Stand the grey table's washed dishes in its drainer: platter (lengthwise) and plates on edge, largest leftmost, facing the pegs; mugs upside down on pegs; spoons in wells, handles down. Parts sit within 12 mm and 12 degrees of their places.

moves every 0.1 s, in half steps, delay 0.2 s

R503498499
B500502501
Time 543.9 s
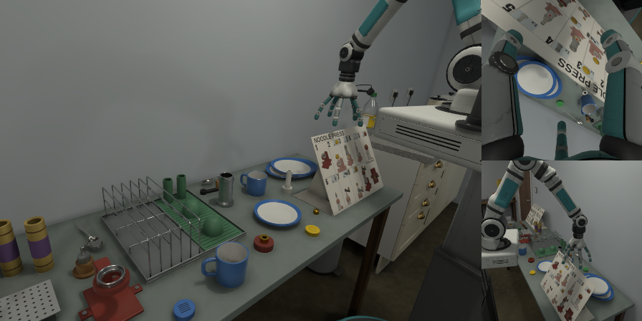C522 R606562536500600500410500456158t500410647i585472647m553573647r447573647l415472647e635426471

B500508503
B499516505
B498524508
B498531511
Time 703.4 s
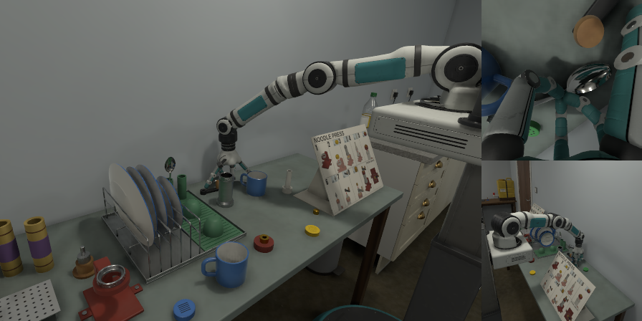C522 R497637530508600503470500595002t500492632i607465634m506507632r494507632l394465635e568519488

R503490499i499500500
R503478499t500503498i503499497l501501501
R502464501500498500500
R504452502501492498500i506498495m497497498r503498498l499500499
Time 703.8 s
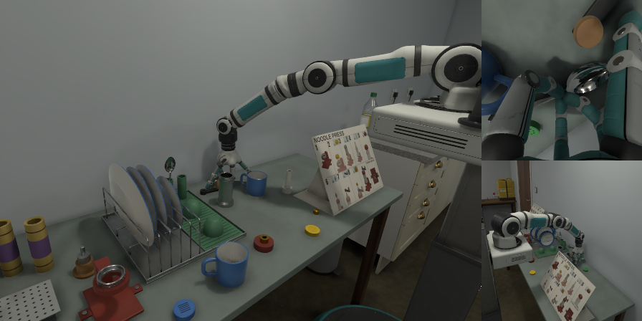C522 R497636530508600502470500595002t500492633i602467638m506507632r494507633l397466637e568517488

R504442502504486495500
R504438500508476491500
R505438498511466485500t500503498l499499499
R506444496512458481500
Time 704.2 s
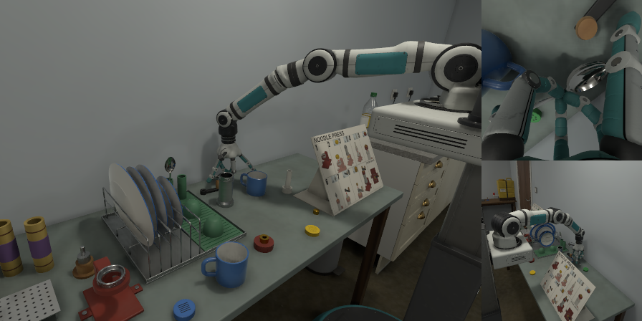C522 R497625531510599505462499593002t500492632i604466637m506507633r494507633l397467637e566505487

R509450495514454478500
R510456491515452476500
R512460488513452475500
R514464484512452473500
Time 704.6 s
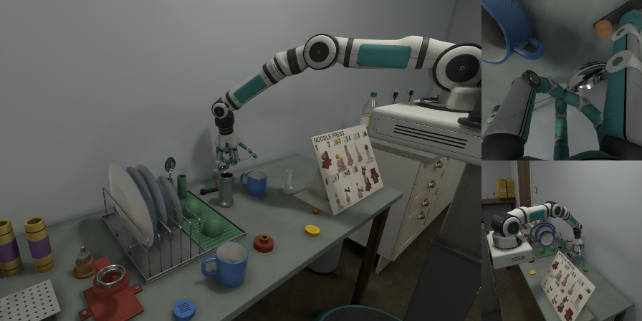C522 R499614530520596520435498576002t500492633i604466637m506507633r494507633l396466636e564498482

R512466483513454471500
R513470480511454470500
R513474480511454470500
R513476480512456468500
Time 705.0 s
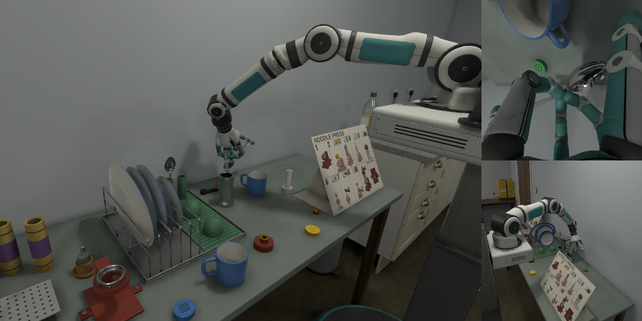C522 R501607528529588537413508548002t500492633i604466637m506507633r494507633l396466636e562493475

R511478479510456467500
R511480481510456467500
R510480482510456467500
R508482482511458465500
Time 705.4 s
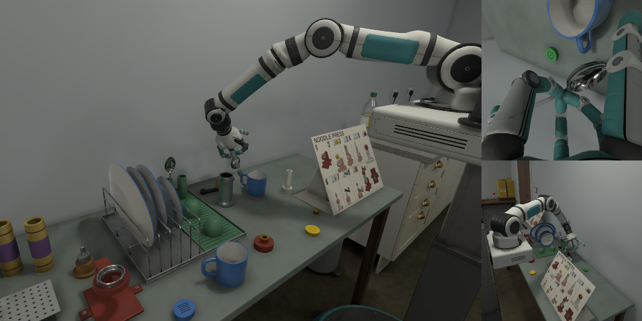C522 R503602524533577555406528518002t500492633i604466637m506507633r494507633l396466636e560490468

R504482482511458465500
R503484484511458465500
R500482485511458465500
R497484486511458465500
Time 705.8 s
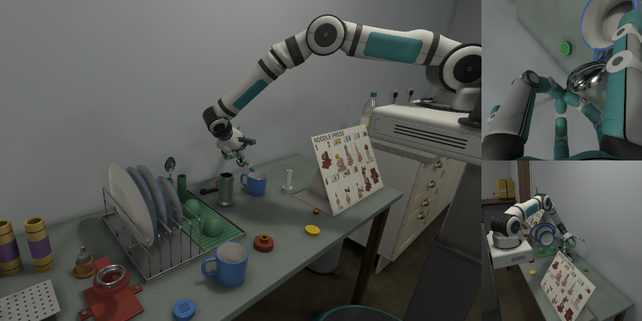C522 R504598521531564571415551491002t500492633i604466637m506507633r494507633l396466636e559489462

R493484486512458464500
R490484489512460464500
R487484490512460464500
R484484491513460464500
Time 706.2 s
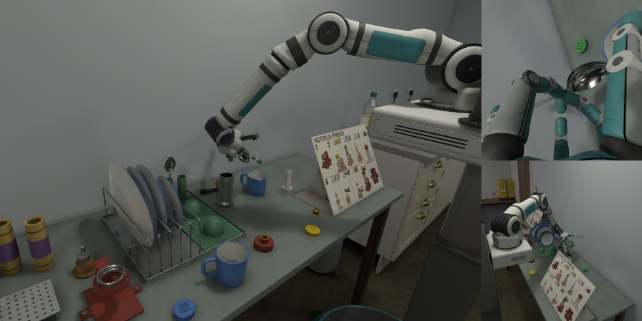C522 R502595518522550584438573472002t500492633i604466637m506507633r494507633l396466636e558489456

R482484490513460464500
R480484491513460464500
R475484491516460463500
R474484491516460463500
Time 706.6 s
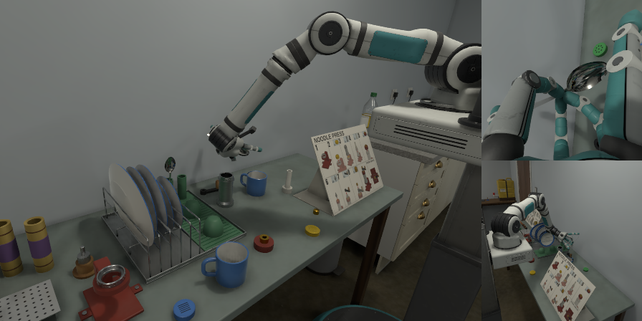C522 R497591516507538592470589466002t500492633i604466637m506507633r494507633l396466636e558489453

R471484492518462464500
R468482493518462464500
R466484492520462463500
R465482491522464464500
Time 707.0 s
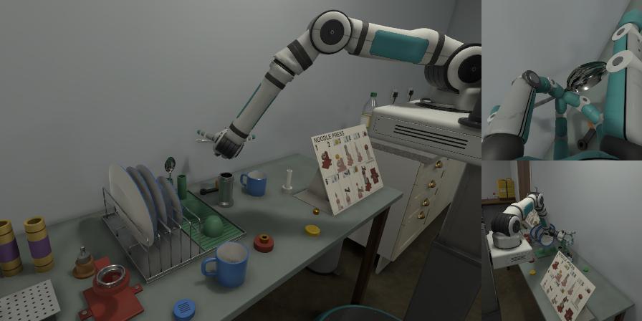C522 R490588515488527596506596474002t500492633i604466637m506507633r494507633l396466636e558489451

R465484489522464464500
R464484488524464465500
R464484488526464466500
R464482487528466466500
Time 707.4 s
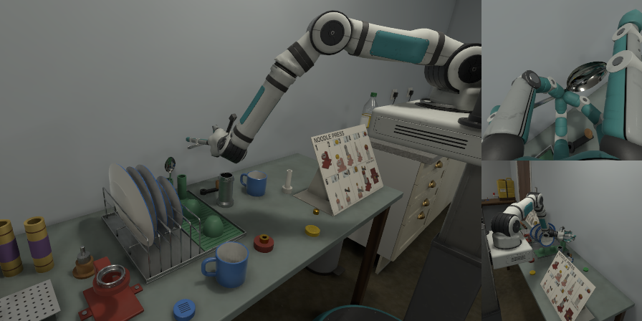C522 R481585512468517593537593496002t500492633i604466637m506507633r494507633l396466636e558489451

R465482485530466467500
R466484483531466468500
R467484481533468469500
R468484477534468471500
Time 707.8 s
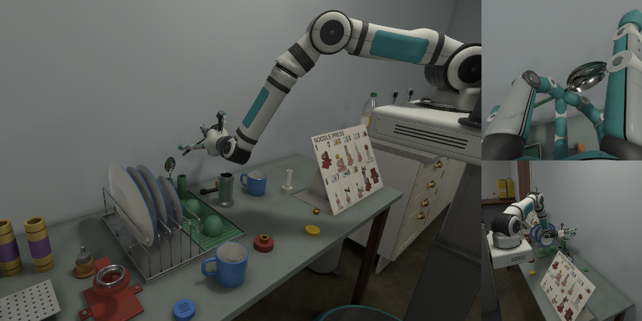C522 R472581509449509585557578526002t500492633i604466637m506507633r494507633l396466636e558489452

R471486472536468472500
R474488469538470473500
R478490466539470476500
R485492474530476482500
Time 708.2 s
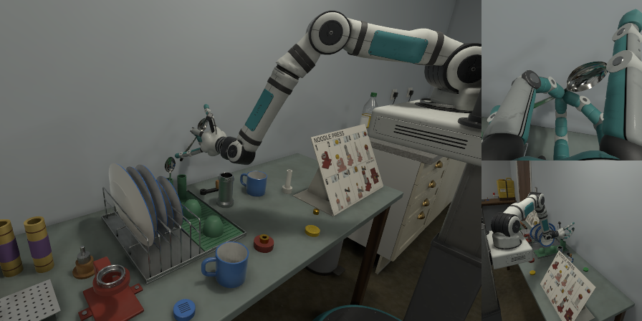C522 R464579503431501572562552558002t500492633i604466637m506507633r494507633l396466636e558489454

hold
R501496498503498499500
R503498499
hold
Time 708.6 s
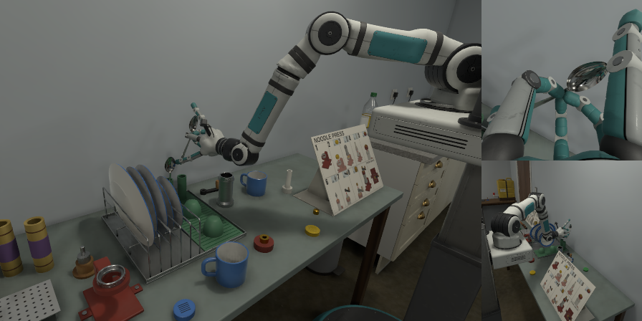C522 R460578499422498563558535574002t500492633i604466637m506507633r494507633l396466636e558489455

R499498487511492496500
R493498466529480489500
R491498457538474484500
R493498456535476485500
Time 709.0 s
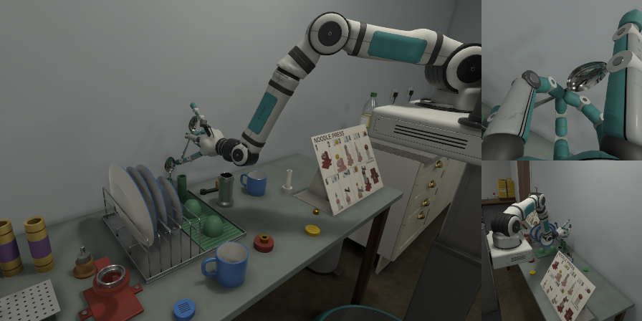C522 R459578497419496559556528578002t500492633i604466637m506507633r494507633l396466636e558490455

R496500463526482490500
R500500474518486495500
R503500484510492498500
R502498495504496500500
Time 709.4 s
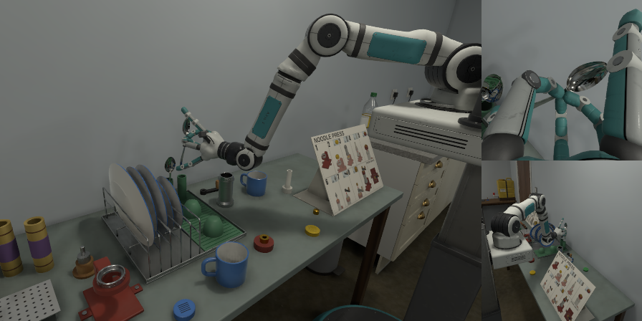C522 R457578488411493544544504590002t500492633i604466637m506507633r494507633l396466636e558491455

hold
hold
R504498500
R504508500
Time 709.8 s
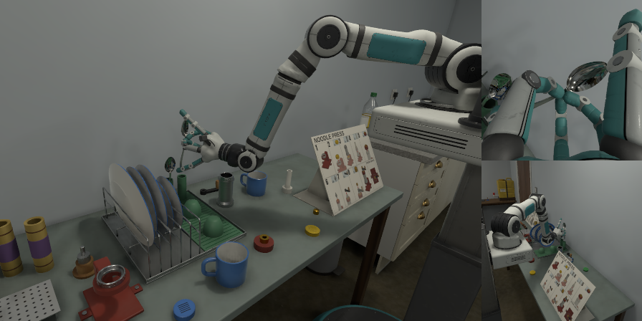C522 R457578486409492542542500591002t500492633i604466637m506507633r494507633l396466636e558491456

R504518502501500498500
R505530504
R505538502
R504542500500502500500
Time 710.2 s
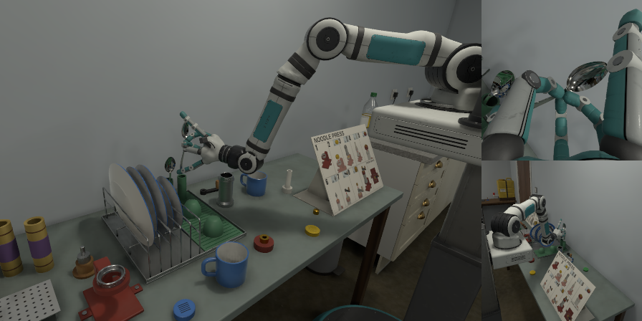C522 R457581486409492542542500591002t500492633i605466636m506507633r494507633l396466636e557495456

R503542499500504500500
R503548497500508500500
R502552495500514500500
R501554492500518500500
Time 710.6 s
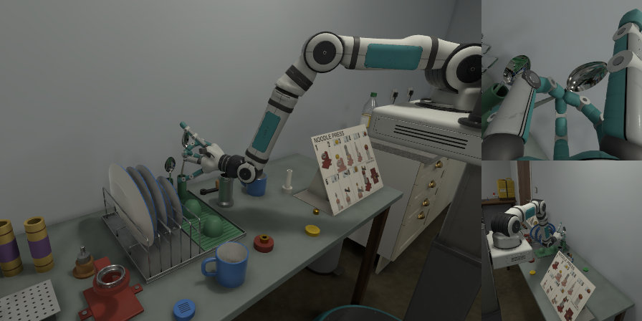C522 R458591487410492544544500590002t500492633i605466636m506507633r494507633l396466636e557505455

R501550494500520500500
R502542495500516500500
R503530497500508500500
R505520498500504500500
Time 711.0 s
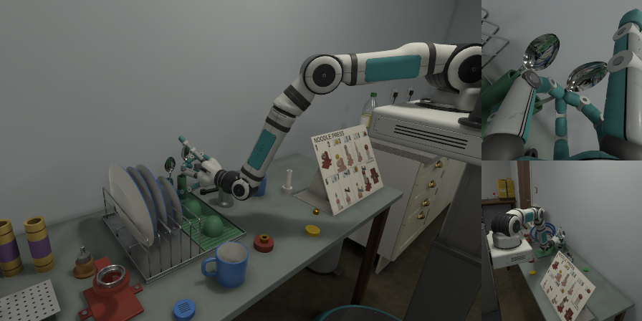C522 R457603486417492555555499583002t500492633i605466636m506507633r494507633l396466636e558519449

R507512499r503497497
R505506498
hold
Rt500505496m497497497r504496496l501501501
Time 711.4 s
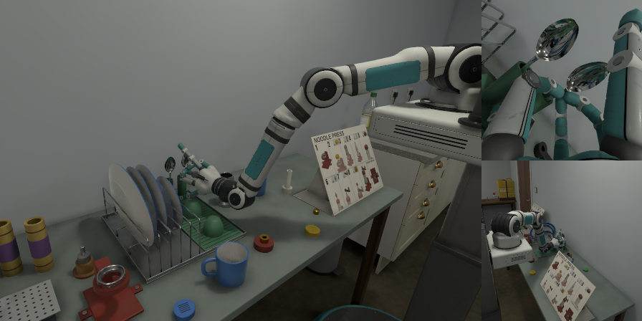C522 R457607486418492557558499582002t500492633i605466636m506507633r494507634l396466636e558523448

Ri502499498m496496497l502501501
Rt500504496i501500499m497497497r503497496
Rt500501499m499499499r501499499l500499500
R504496500t500499500i501500499m500501500r500501500l498499499
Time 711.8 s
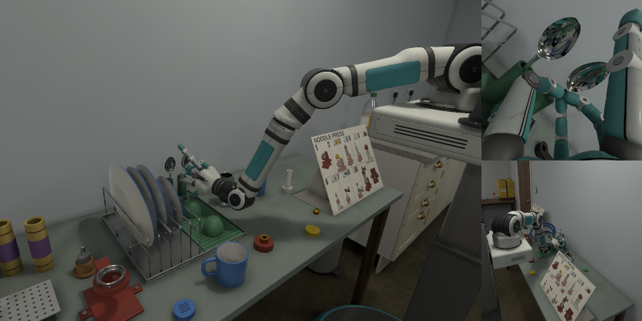C522 R457607486418492557558499582002t500492633i604466637m506507633r494507634l398467637e558523448

R505494498r499501500
Rt500499500m501501500
R504494500t500498500r499501499
R506494501t500496500i506498495m502502499r499502499l498500498
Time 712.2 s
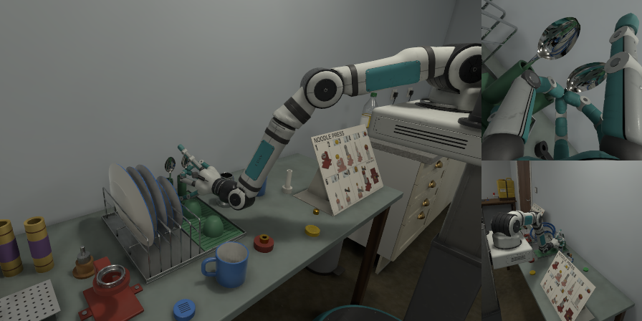C522 R457607485418492557557499582005t500491633i601467639m507508633r493509635l396466636e558522448

R508494501t500493499i508497494m504506499r497506498l496499497
R509494500t500492500m505508499r496507499l494498495
R510494498t500494500i505498496m503506500r497505499l494498495
R513494495i504499497m501502500l495499496
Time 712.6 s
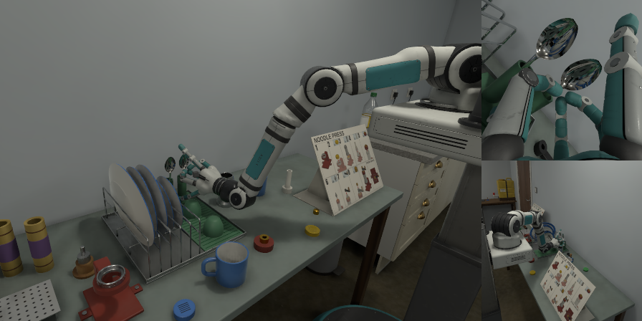C522 R458607485418492557557499582014t500486633i604466637m509512632r491512633l394465634e558521448

R517490492i504499497
R517484490i504499496
R520474489499500497500i504499496
R524466489496500494500i504499496
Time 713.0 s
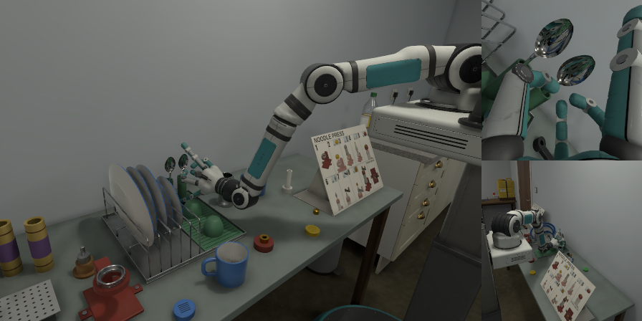C522 R461605484418492557557499582022t500481633i608465633m511515632r489515632l388464630e557518448

R524458489494500493500i503499497
R524456491493500490500
R523454493493500490500
R520454494495500491500
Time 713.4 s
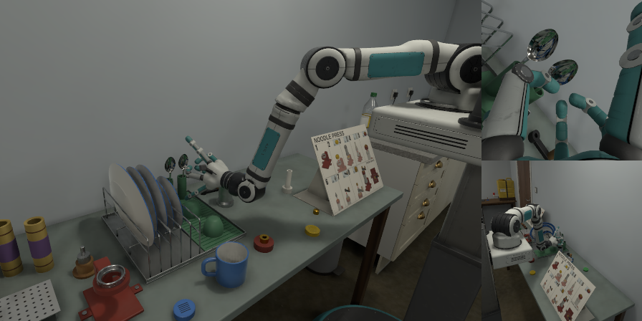C522 R465599482418498557557499582022t500481633i612464629m511515632r488515632l388464630e556503446

R518464495496502494500l500500499
R512472497495502496500
R507484499
R504492500
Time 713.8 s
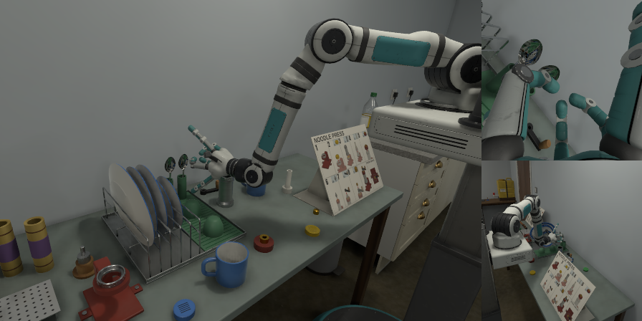C522 R469591480418505557557499582022t500481633i613464629m511515632r488515632l388464630e557491445

Rl500500501
Rl499500500
Rm500500501r500500501l501500502
Rt500491507i496501504m505507508r495507507l506502505
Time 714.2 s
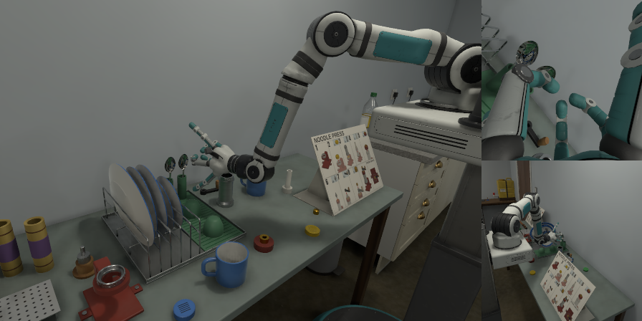C522 R469590480418506557557499582022t500481633i613464629m511515632r488515632l387463629e558490445

Rt500472515i488504510m518525516r483524516l513504510
Rt500445516i479507515m532544516r468544516l520506514
Rt500443507i477507514m533546507r467546507l521507512
Rt500460499i483505509m524533499r476533499l516505508
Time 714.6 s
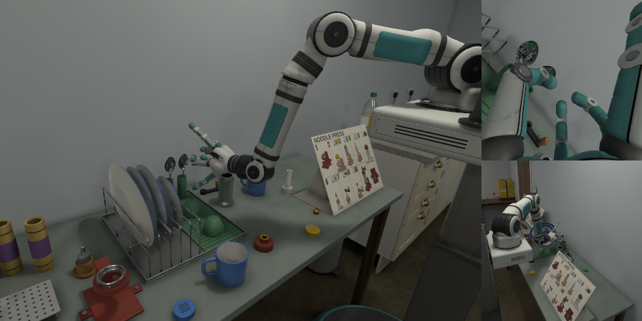C522 R469590480418506557557499582056t500464644i606466635m521529645r479529644l395466636e557490445

Rt500479496i491503504m514519496r486519496l509503504
hold
hold
hold
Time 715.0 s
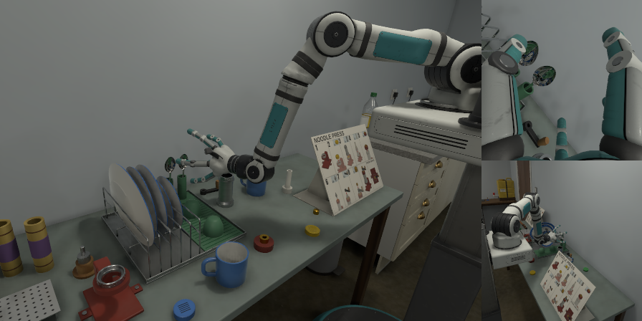C522 R469590480418506557557499582158t500412647i586472646m551570648r449570648l414472646e557490445

R504494495495504502500t500505500i498501500m499499500r501499500l502501500
R508490492487508505500t500510500i495502500m497496500r503496500l505502500
R514484484474516510500t500511500i492503500m495493500r505493500l508503500
R518480475465524515500t500509499i490503500m494492499r506492499l509503500
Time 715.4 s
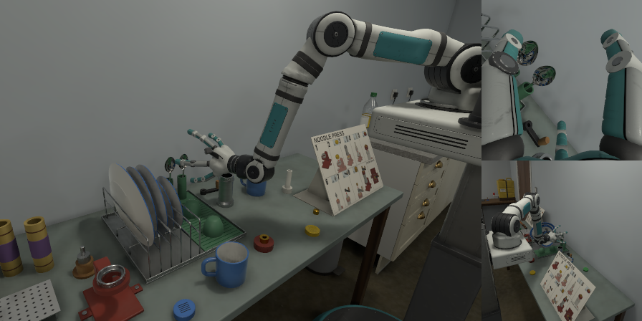C522 R470589480419507559559502581158t500413647i585473647m552572647r448572647l416473647e558489444

R523478462455532522500t500501500i498500501m499500500r501500500l502500501
R528480456451536527500t500503501i490503502m495493502r505493502l510503502
R532486451450540530500t500496500i498501500m499499500r501499500l502500500
R534492447451542533500t500500499i498501499
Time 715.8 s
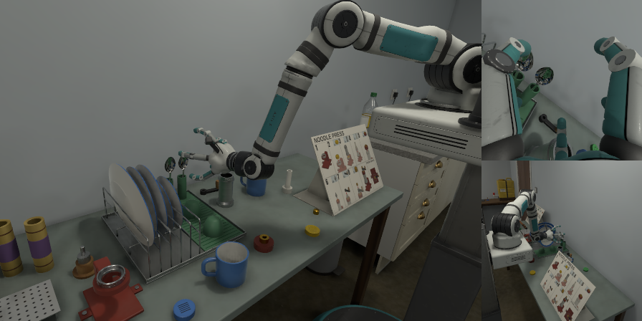C522 R474586474430515570570532563144t500422647i577475647m548566647r452566647l423475647e560482434

R533496445452542534500t500501499i500500498m500499498r500500498l500500498
R533498445454542535500t500504500i496501500m498497500r502497500l504501500
R535502445456544535500t500512502i484505502m490487502r510487502l516505502
R535506445456546535500t500500501i499500500m500499500r500499500l500501500
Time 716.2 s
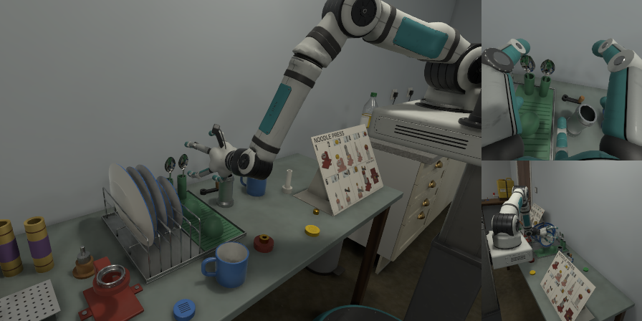C522 R481585463448528581571566523138t500423647i572477647m545562647r455562647l428476647e563478424

R535508445459548534500t500498499i504499499m502503499r498503499l496499499
R535510445460550533500
R533512445460550531500t500498499r498503499
R532510446460550531500i502499500
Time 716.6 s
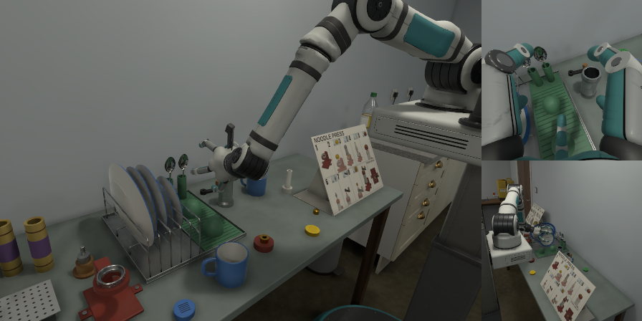C522 R489588451467543584550583477132t500425647i569478647m543559647r457560647l430478647e566477417

R531510448460552531500
R530510447461554529500
R523508447462554527500
R521506448463554525500
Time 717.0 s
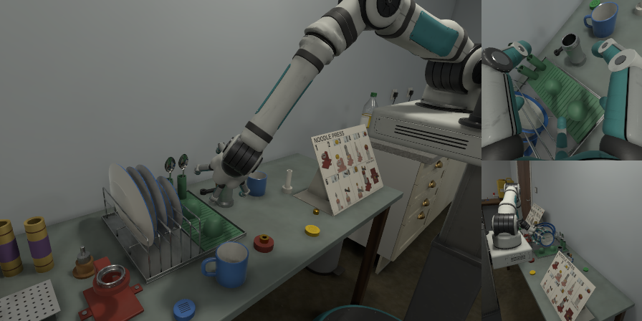C522 R496591439486562577514579440136t500424647i572477647m545561647r456561647l428477647e567475415

R519506447461554524500
R518506449462556523500
R513502449462556523500
R512502447462556523500
